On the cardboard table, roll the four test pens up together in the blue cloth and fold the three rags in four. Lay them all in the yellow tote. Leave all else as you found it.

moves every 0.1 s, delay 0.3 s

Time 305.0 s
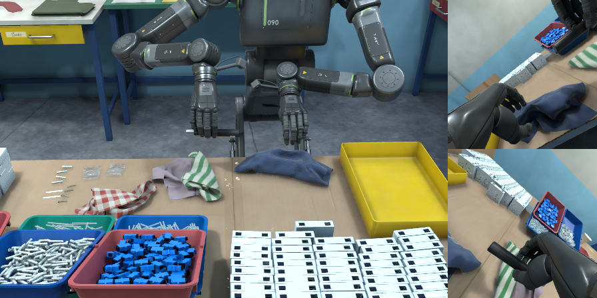C532 R488666541501600492501492400019t516526625i522560625m504560626r488559622l472557609e423635614 L544682558501590456499544590036t515479624i521428625m504428625r487427622l472426609e620650583

L501499500
hold
hold
L497507503497500500500t500503500i500497500m500497500r500497500l500497500
L492515506493500500500
L490520508491500500500e489519517
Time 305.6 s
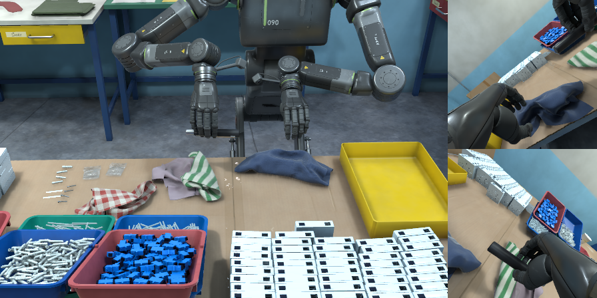C532 R488666541501600492501492400019t516526625i522560625m504560626r488559622l472557609e423635614 L545681560501591458499542591036t515479624i521428625m504428625r487427622l472426609e621650583

L490519507492500500500e491523523
L492519507492500500500e493522525
L493518506492500500500e493518522
L495517503e495514518
L497514499e498510514
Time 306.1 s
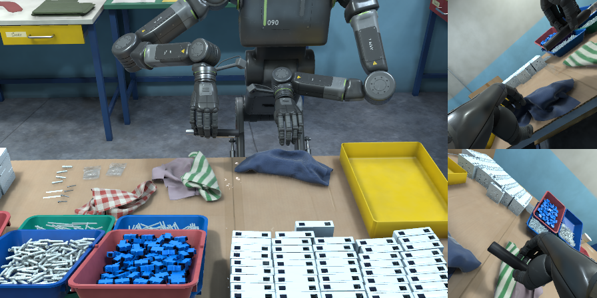C532 R487666541501600492501492400019t516526625i522560625m504560626r488559622l472557609e423635614 L540690563501584446499554584042t515481624i521425625m504425625r487424622l472423609e616659591

L499512496e500507511
L500512496e500506510
L500511495e500505509
L500509496e500505508
L501506496
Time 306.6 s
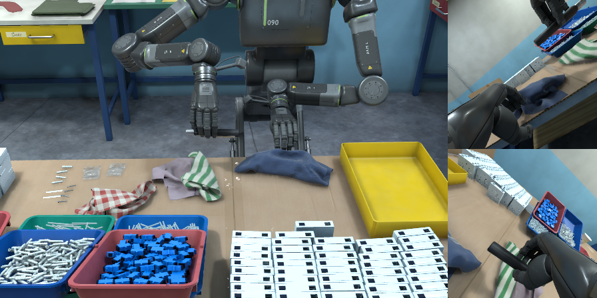C532 R488666541501600492501492400019t516526625i522560625m504560626r488559622l472557609e423635614 L538697563501582443499557582042t515481624i521425625m504425625r487424622l472423609e615664598

L501505497
hold
hold
hold
L501500500
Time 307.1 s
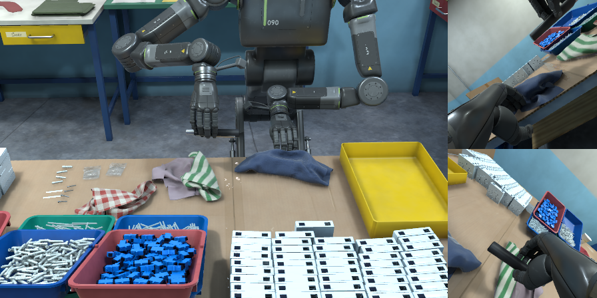C532 R488666541501600492501492400019t516526625i522560625m504560626r488559622l472557609e423635614 L538701561501582443499557582042t515481624i521425625m504425625r487424622l472423609e616665601

hold
L501501500
L500501500
L500502500
hold
L501501500
L501501500
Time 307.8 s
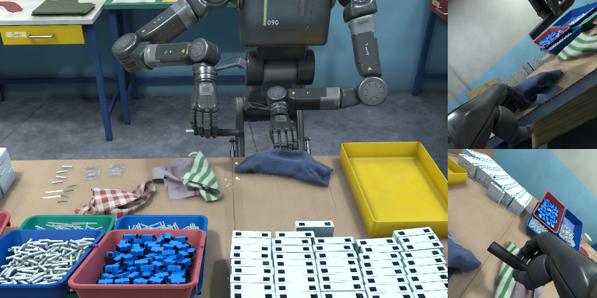C532 R488666541501600492501492400019t516526625i522560625m504560626r488559622l472557609e423635614 L538702561501582443499557582042t515481624i521425625m504425625r487424622l472423609e615665601

L501502500
hold
L501501500
L501501500
L501501500
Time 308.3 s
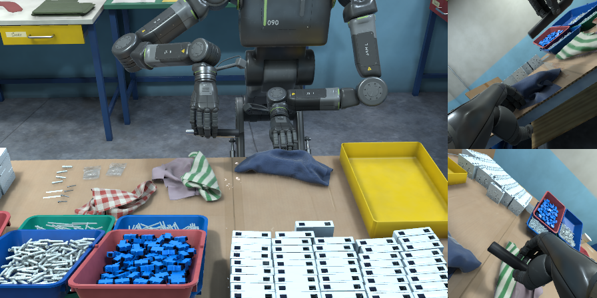C532 R488666541501600492501492400019t516526625i522560625m504560626r488559622l472557609e423635614 L538702561501582443499557582042t515481624i521425625m504424625r487424622l472423609e615666601

L501501500
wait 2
L501501502
L501501504
L501501505
L501501505m499503500e500504508
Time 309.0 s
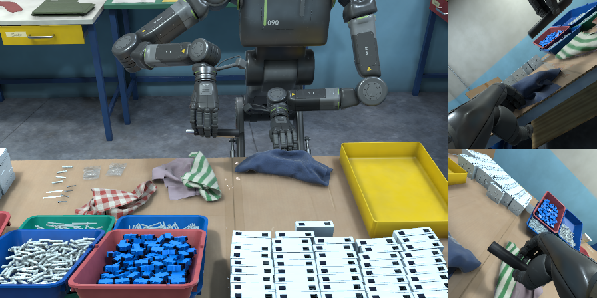C532 R488666541501600492501492400019t516526625i522560625m504560626r488559622l472557609e423635614 L538703561501582442499558582043t515481624i521424625m504424625r487424622l472423609e615666601

L501501506e501505512
L501501506i500501500m500504500e501505512
L502501506i500502500
L502501506m500505500
L501501506
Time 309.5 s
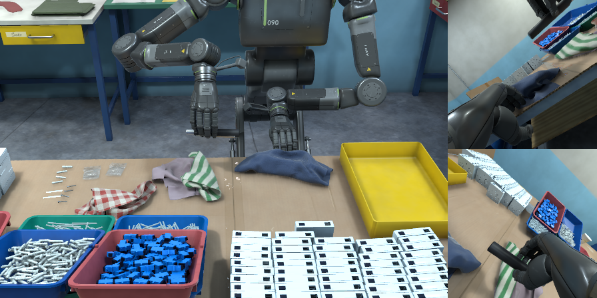C532 R488666541501600492501492400019t516526625i522560625m504560626r488559622l472557609e423634614 L538703564501582442499558582044t515482624i521424625m503422626r487424622l472423609e616667605

L501501506m500506499
L501501506
L501502506i499502500m501507498
hold
hold
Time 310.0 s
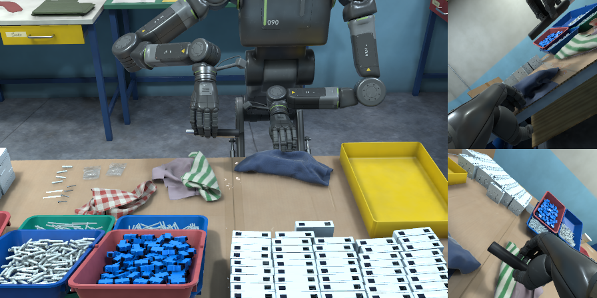C532 R488666541501600492501492400019t516526625i522560625m504560626r488559622l472557609e423634614 L538703566501582442499558582043t515482624i521425625m504423626r487424622l472423609e616668607

hold
Li500501500
Lm500507499
L501499501i501501500
L501496500
L501494499
L501493498i500499500m500503499
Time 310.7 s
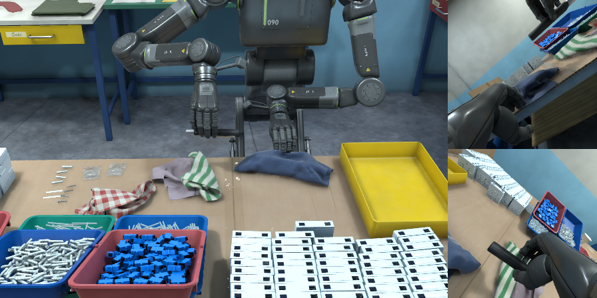C532 R488666541501600492501492400019t516526625i522560625m504560626r488559622l472557609e423634614 L538702568501581442499558581042t515482624i521425626m504425625r487424622l472423609e616668607

L502494496m500497500
L502496493m500495501
L502498491m500495501
L503500490
L503500491
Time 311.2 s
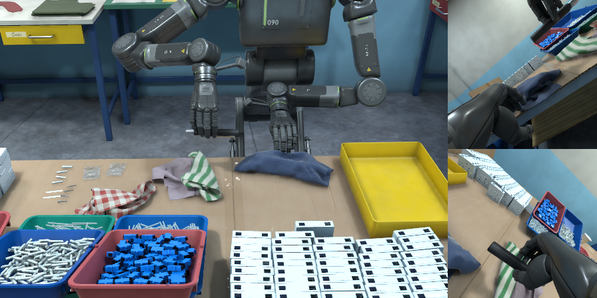C532 R488666541501600492501492400019t516526625i522560625m504560626r488559622l472557609e423634614 L539700566501582443499557582041t515482624i521425626m504427625r487424622l472423609e617668606

L502501492
L501502495
L501504498
L501505500e499500498
L501505501
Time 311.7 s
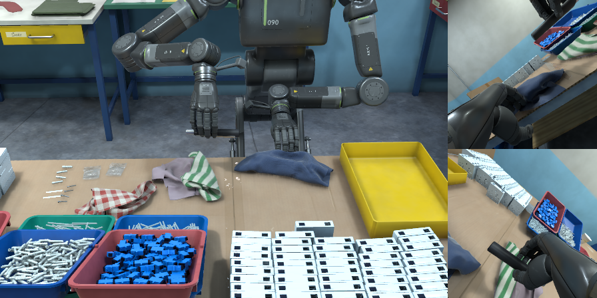C532 R488666541501600492501492400019t516526625i522560625m504560626r488559622l472557609e423634614 L539701562501582443499557582042t515482624i521425626m504425625r487424622l472423609e617667605

L501503501
L501502503
L501501505
L501501506
L501501506
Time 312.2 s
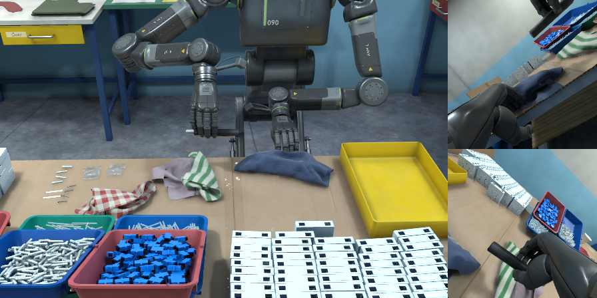C532 R488666541501600492501492400019t516526625i522560625m504560626r488559622l472557609e423635614 L540703562501582443499558582043t515482624i521425626m504423625r487424622l472423609e617667605

L501501505m500503500
L501500505i500501500
L502500506m500504499
L502501506m500504499
L501501505m500504499
